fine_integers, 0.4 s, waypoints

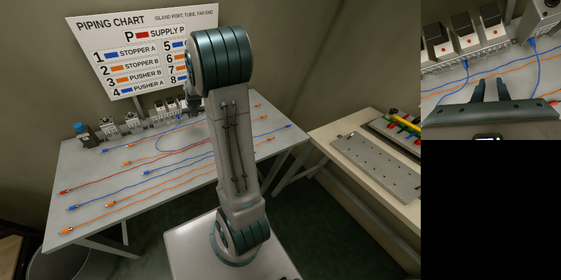R 609 -59 101, 43 -6 -90, -21 -98 -3, 25. Base. Head -24 49. Camera -6 119 638, 60 -27 -76, -41 -91 0
60856,-5878,10114,30329,-3300,6933,2547,0,0,0,-4211,8593

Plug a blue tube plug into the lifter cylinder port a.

60883,-16864,9768,28506,-9972,6827,2547,0,0,-1,-4214,8589
